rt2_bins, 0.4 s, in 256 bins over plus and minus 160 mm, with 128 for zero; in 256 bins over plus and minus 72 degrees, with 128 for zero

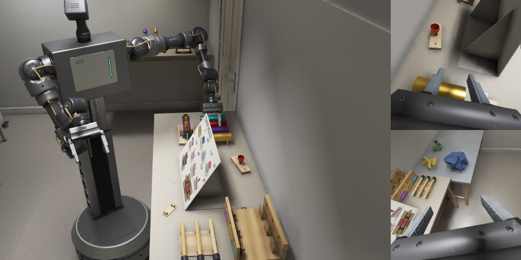R 555 -200 1198, 73 -6 -68, -8 -100 0, 106. L 397 529 1007, 58 -31 -75, -46 -89 1, 51. Base. Camera 1649 -491 1968, -69 49 -53, 58 82 0

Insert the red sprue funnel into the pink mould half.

0 128 128 128 128 128 128 9 198 137 109 125 122 131 136 128 128 128
